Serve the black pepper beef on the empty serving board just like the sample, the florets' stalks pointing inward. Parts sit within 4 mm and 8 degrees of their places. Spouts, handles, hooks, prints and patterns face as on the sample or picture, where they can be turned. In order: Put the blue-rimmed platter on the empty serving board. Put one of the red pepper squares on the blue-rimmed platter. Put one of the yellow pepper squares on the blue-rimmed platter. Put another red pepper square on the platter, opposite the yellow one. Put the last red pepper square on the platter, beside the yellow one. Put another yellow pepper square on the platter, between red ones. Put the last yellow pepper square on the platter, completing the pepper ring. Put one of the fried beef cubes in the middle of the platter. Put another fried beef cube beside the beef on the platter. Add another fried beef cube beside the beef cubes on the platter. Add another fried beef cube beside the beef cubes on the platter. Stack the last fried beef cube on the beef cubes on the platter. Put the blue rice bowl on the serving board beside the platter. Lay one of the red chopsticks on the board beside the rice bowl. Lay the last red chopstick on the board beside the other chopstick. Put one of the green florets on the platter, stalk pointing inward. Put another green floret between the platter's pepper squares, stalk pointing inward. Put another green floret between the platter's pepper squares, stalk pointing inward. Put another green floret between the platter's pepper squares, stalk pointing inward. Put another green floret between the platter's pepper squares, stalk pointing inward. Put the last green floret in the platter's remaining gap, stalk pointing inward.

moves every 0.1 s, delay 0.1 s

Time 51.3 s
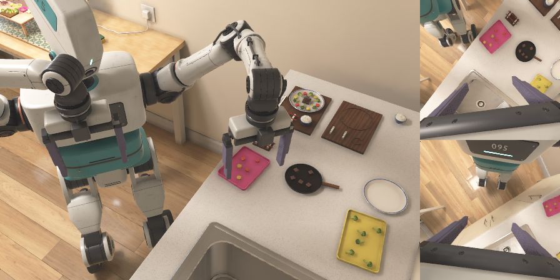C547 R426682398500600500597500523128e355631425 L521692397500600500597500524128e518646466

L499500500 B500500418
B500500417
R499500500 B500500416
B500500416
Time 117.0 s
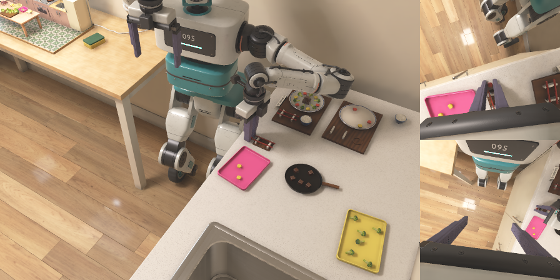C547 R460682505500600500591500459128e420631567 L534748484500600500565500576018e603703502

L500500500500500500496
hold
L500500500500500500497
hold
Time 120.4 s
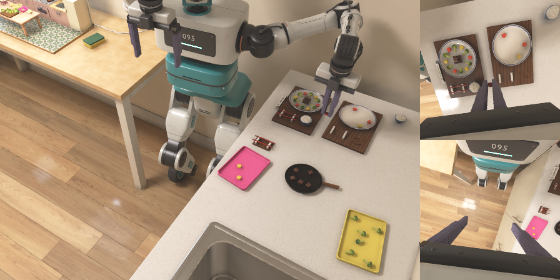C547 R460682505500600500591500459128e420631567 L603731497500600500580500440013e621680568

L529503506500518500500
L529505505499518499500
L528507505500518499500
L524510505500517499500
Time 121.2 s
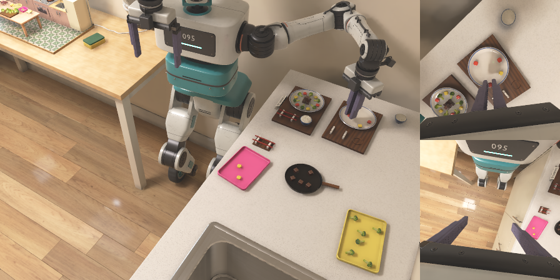C547 R460682505500600500591500459128e420631567 L622739500500600500545500411013e620684574

hold
hold
hold
L500504500
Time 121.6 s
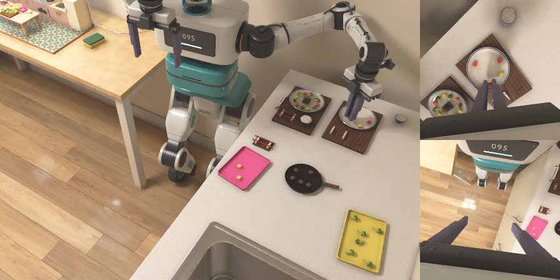C547 R460682505500600500591500459128e420631567 L622740500500600500545500411013e620684574

L500507500
L500508500
L500507500
L501505500
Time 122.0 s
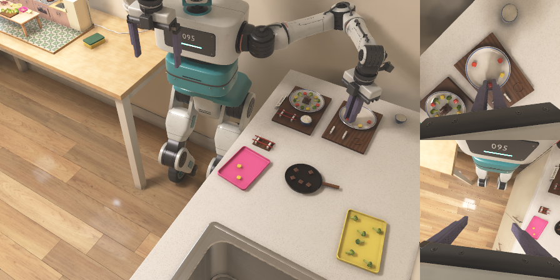C547 R460682505500600500591500459128e420631567 L622743500500600500545500411013e620685575

L501503500500500500505
hold
hold
hold
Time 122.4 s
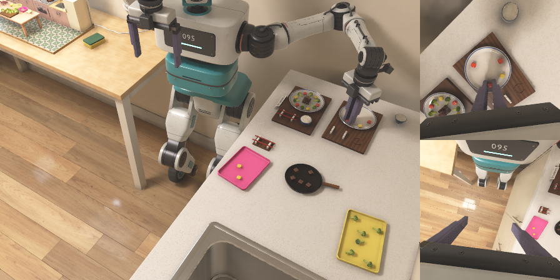C547 R460682505500600500591500459128e420631567 L623744500500600500545500411018e620685575

hold
hold
L500496500500501500507
L500492500500503500500
L502490500500508500500
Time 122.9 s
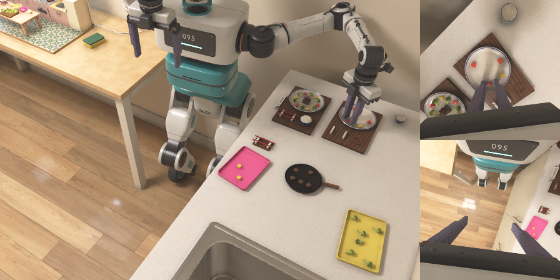C547 R460682505500600500591500459128e420631567 L623742500500600500543500410025e620685575

L505491499500514500500
L507492498500517500500e502505496
L509493499500517500500
L510493499500517499500
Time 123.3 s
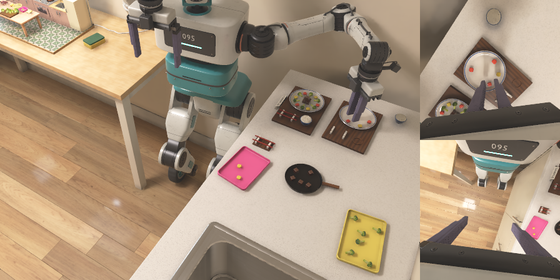C547 R460682505500600500591500459128e420631567 L625738500500600500521500402025e621686573

L510493499500517499500
L510495499500517500500e500495496
L510496499500517500500e498488499
L510495499500517500500
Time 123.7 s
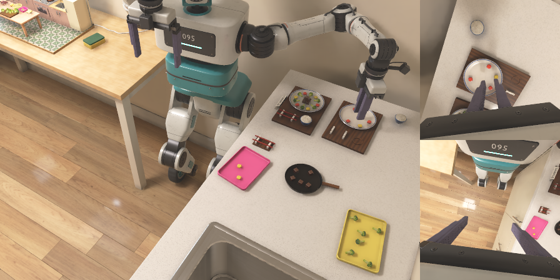C547 R460682505500600500591500459128e420631567 L630736499500600500495500400025e621683572

L511495498500517500500
L511497498500518500500
L511498499500518500500
L512498500500517499500e499494499
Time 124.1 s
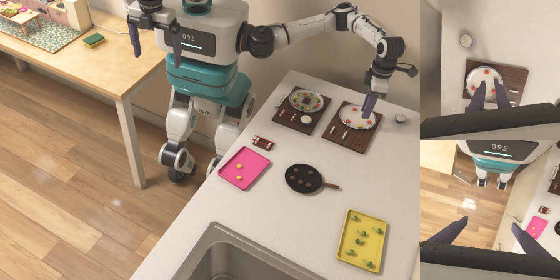C547 R460682505500600500591500459128e420631567 L635734498500600500468500405025e621683570

L512499500500517499500e498489499
L510502500500517500500e499494499
L508505500500516500500
L504508502500514500500
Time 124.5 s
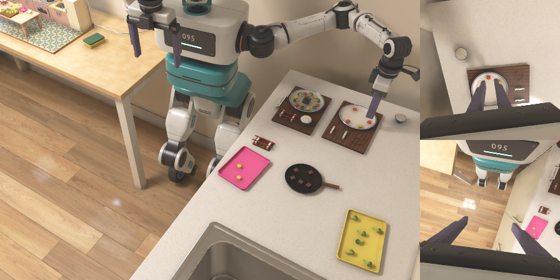C547 R460682505500600500591500459128e420631567 L639735498500600500445500417025e621681570

L499510503500510500500
L498510503500505500500
L498509502
hold
